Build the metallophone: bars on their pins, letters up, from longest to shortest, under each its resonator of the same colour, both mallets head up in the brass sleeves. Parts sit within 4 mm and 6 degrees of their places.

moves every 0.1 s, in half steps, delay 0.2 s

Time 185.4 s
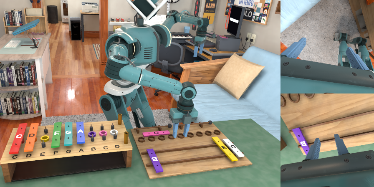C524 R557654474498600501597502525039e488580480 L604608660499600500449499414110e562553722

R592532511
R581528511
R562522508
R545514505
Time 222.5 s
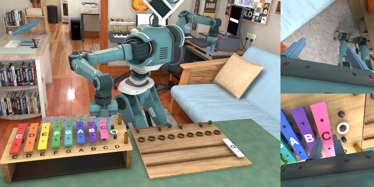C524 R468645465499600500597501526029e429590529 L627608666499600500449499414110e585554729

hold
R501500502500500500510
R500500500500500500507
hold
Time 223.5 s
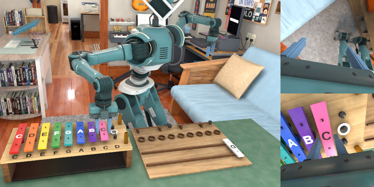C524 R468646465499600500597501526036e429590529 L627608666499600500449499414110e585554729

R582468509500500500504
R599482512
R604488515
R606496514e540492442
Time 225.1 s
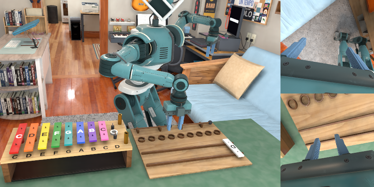C524 R550646476499600500597501526040e480580488 L627608666499600500449499414110e585554729

R601520513e603496491
R601522513
R603522513
R601522513
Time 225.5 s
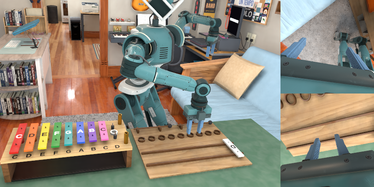C524 R573651479499600500597501526040e503579485 L627608666499600500449499414110e585554729

R603522513
R603522513
R601522512
R593520510
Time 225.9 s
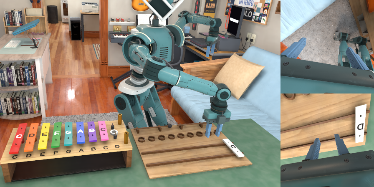C524 R596656483499600500597501526040e527583491 L627608666499600500449499414110e585554729

R583520511
R561520507
R538520503
R515514500
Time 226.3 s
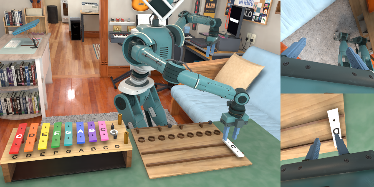C524 R616661486499600501597501526040e546588502 L627608666499600500449499414110e585554729

R504504498
hold
hold
hold
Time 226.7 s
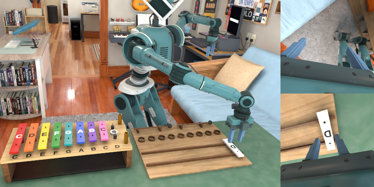C524 R619663486500600500597500526040e548590504 L627608666499600500449499414110e585554729

hold
R502500499
hold
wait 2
R500512500
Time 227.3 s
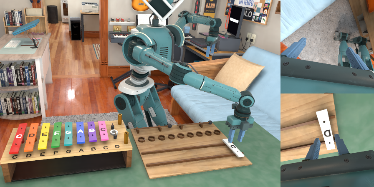C524 R619663486500600500597500526040e549590504 L627608666499600500449499414110e585554729

R501524502501498502500
R501532502
R501534502
R499530498
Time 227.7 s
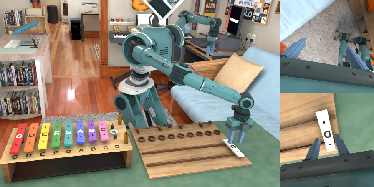C524 R619667486499600500596501526040e550592506 L627608666499600500449499414110e585554729

R499522498
R500510500
hold
hold
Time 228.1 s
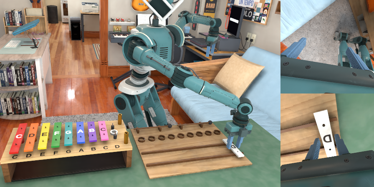C524 R619673486499600501596501526040e551595508 L627608666499600500449499414110e585554729

R500500500498500501481
hold
hold
hold
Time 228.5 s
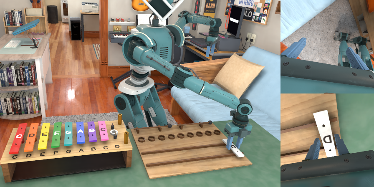C524 R619673486499600500596501527032e551595508 L627608666499600500449499414110e585554729

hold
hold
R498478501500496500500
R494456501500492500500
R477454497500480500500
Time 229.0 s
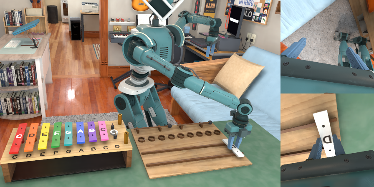C524 R619672486499600500596501527029e551594507 L627608666499600500449499414110e585554729

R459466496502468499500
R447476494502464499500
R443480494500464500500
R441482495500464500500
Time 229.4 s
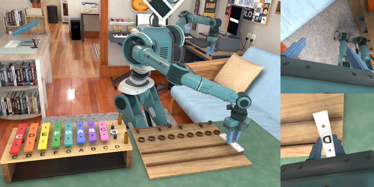C524 R613663485499600500590501544029e540588497 L627608666499600500449499414110e585554729

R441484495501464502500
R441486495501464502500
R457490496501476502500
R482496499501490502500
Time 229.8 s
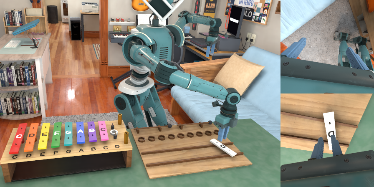C524 R600659484500600499574501567021e526584490 L627608666499600500449499414110e585554729

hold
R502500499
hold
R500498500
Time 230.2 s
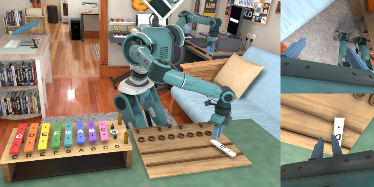C524 R596658483499600499568501573021e524584490 L627608666499600500449499414110e585554729

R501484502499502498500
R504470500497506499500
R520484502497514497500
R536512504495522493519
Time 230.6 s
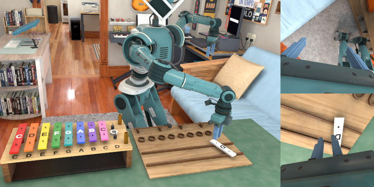C524 R596656483500600499569501572021e523582489 L627608666499600500449499414110e585554729

R538528503493526494500
R534532503493524494500
R525528502495518493500
R513522501496512495500
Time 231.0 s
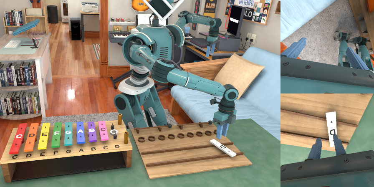C524 R603659484503600495580501560040e529585492 L627608666499600500449499414110e585554729

R504512500
hold
R500500500
hold
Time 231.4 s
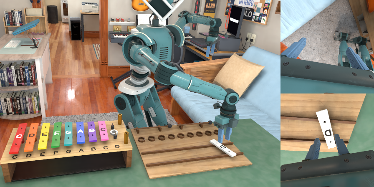C524 R606663485505600492585500553040e531586493 L627608666499600500449499414110e585554729

hold
R502506499506500499500
R502510499513498499500
R502514499515496500500
R502516499515496500500
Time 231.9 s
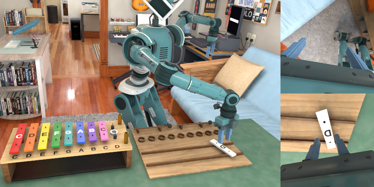C524 R606664484505600497584498554040e531587493 L627608666499600500449499414110e585554729

R503524501510498498500
R503534501
R502532499
R500524500
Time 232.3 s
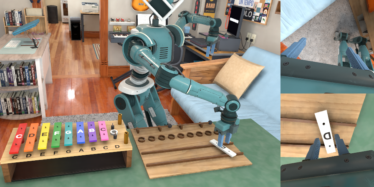C524 R607669484506600504583493555040e532591494 L627608666499600500449499414110e585554729

R500512500
R500504500
hold
R501500502500500500481
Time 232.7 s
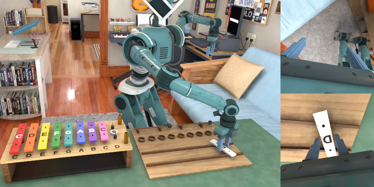C524 R607672484506600504583493555040e533593494 L627608666499600500449499414110e585554729

hold
R500500500
hold
hold
hold
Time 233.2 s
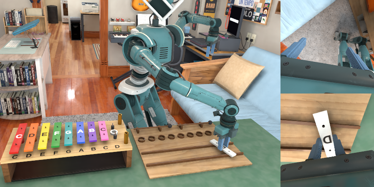C524 R607673484506600504583493555029e533593495 L627608666499600500449499414110e585554729

R497476499500496500500
R493454499500490500500
R478452499498478501500
R455464497498468501500
R443472494500464500500
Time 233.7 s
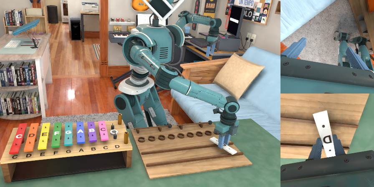C524 R605666484506600504580493560029e529589492 L627608666499600500449499414110e585554729

R439478493500462500500
R439480495500462500500
R439480495500464500500
R439480493498464501500
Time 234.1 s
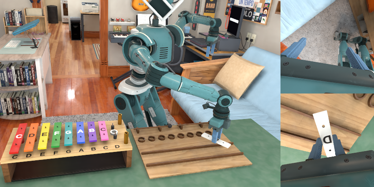C524 R593660483505600504560494580029e516586487 L627608666499600500449499414110e585554729

R439480493498462501500
R439480495500462500500
R439480495500464500500
R439480493498464501500
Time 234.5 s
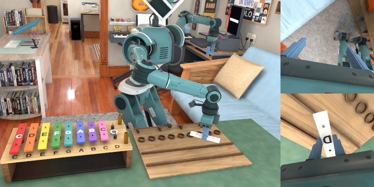C524 R579656482504600504534495594029e502583485 L627608666499600500449499414110e585554729

R439480493498462501500
R439480495501462502500
R439480493501464502500
R439480493498464501500
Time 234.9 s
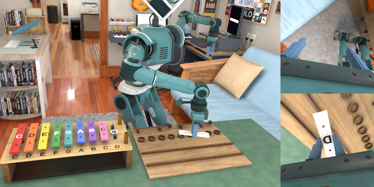C524 R565651480502600504506496600029e489582486 L627608666499600500449499414110e585554729

R439480495498462501500
R441480495500462500500
R440480493500464500500
R439480493498464501500
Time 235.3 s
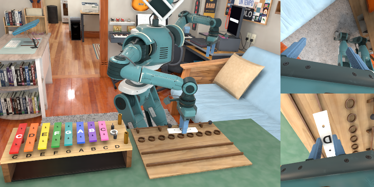C524 R552647479501600504477496597029e476581489 L627608666499600500449499414110e585554729

R439480493498462501500
R439480495500462500500
R439480495500464500500
R439480493498464501500
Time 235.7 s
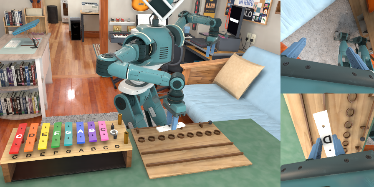C524 R538642477500600503450497587029e463581494 L627608666499600500449499414110e585554729

R440480493498462501500
R441480495500462500500e455512532 Le500500500
R439480495500464500500
R439482493498462501500
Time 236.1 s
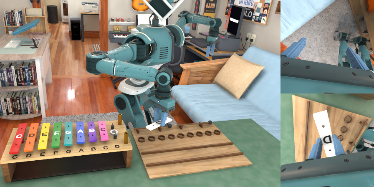C524 R525638476500600502428498569029e452582501 L627608666499600500449499414110e585554729

R439484493498462501500
R439486493500464500500
R437490494500462500500
R437496494498462501500
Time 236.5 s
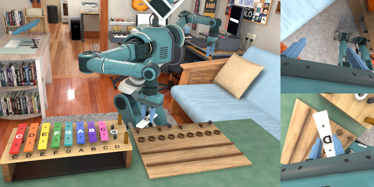C524 R511634474500600501411499546029e443584509 L627608666499600500449499414110e585554729

R437500494498464501500e469510539
R436502492498462501500e470514541
R438502492498462501500
R439504493498462501500
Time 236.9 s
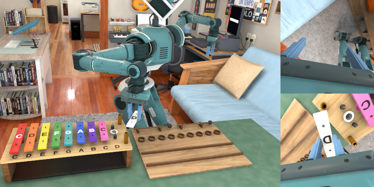C524 R497633473499600500402499518029e435586518 L627608666499600500449499414110e585554729

R439508493498464501500
R446516495500466500500
R456524495500470500500
R475528498498478501500
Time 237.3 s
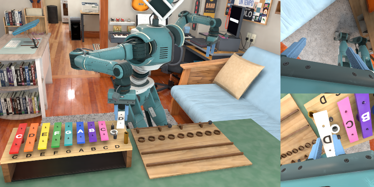C524 R483634471500600499401499490029e430586526 L627608666499600500449499414110e585554729

R493528499498486501500e498508505
R500516500
R500504500
hold
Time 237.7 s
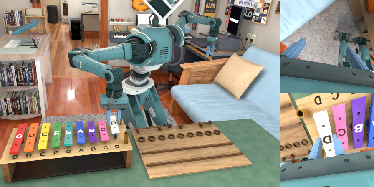C524 R478640471500600498403499475029e429587528 L627608666499600500449499414110e585554729

hold
R501504502502498499500
R502510504
R503516501
